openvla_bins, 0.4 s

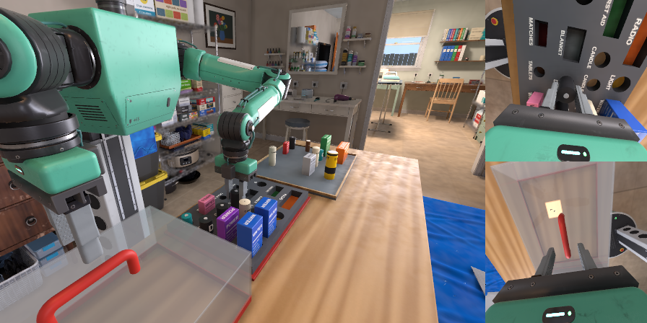R -201 98 286, 2 92 39, -85 -20 50, 46. L -19 102 675, 0 92 39, 84 21 -50, 33. Camera 608, -1 -92 -39

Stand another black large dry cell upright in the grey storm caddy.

128 128 128 128 128 128 107 128 135 131 128 128 128 67
